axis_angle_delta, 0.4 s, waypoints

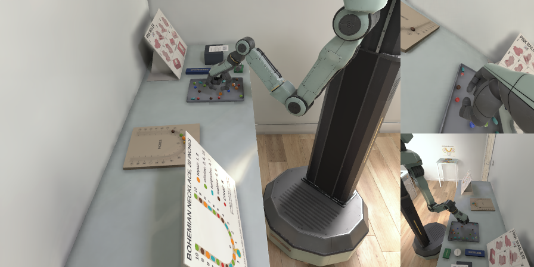R 249 -504 50, 1 0 -100, 56 -83 1, 6, tips 22 38 129, 24 75 131, 8 52 90, -13 48 80. Base. Camera 1071 450 859, -44 -62 -65, -77 63 -8

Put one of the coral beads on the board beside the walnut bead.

position: 0.3 0.4 -2.8; rotation: 0.04 0.76 -0.65 0.6; gripper: 0.6; thumb: 0.0 0.0 0.1; index: 0.0 0.0 0.0; middle: 0.0 0.0 0.0; ring: 0.0 0.0 0.0
base: 0.0 0.0 0.0
